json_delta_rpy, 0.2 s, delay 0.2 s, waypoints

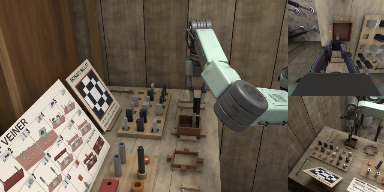R 543 -80 144, 0 0 -100, 100 -1 0, 24. Base. Camera 541 889 675, 18 -86 -48, -98 -18 -4

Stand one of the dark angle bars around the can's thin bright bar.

{"arm": {"position": {"x": 0.2, "y": 0.0, "z": -18.3}, "rotation": {"roll": 0.0, "pitch": -0.3, "yaw": -0.2}, "grip": 0.00}, "base": {"forward": -0.3, "left": 0.4, "turn_left": 0.0}}
